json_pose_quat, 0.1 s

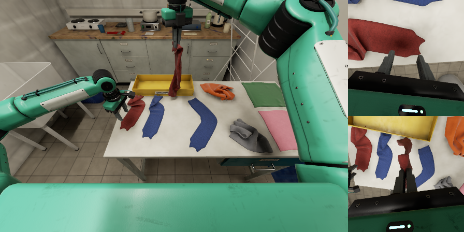R 705 -12 1214, 0 -1 -100, 35 -94 1, 4. L 523 273 943, 1 0 -100, -97 26 -1, 50. Base. Head 0 52. Camera 132 2 1425, 62 0 -79, 0 -100 0
{"right": {"position": [0.705, -0.012, 1.214], "rotation": [0.004, 0.984, 0.178, 0.000], "gripper": 0.004}, "left": {"position": [0.523, 0.273, 0.943], "rotation": [0.001, -0.609, 0.793, -0.003], "gripper": 0.050}, "base": [0.000, 0.000, 0.000], "head": [-0.001, 0.901]}

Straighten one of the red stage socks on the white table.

{"right": {"position": [0.704, -0.012, 1.211], "rotation": [0.004, 0.984, 0.177, 0.000], "gripper": 0.001}, "head": [0.000, 0.901]}
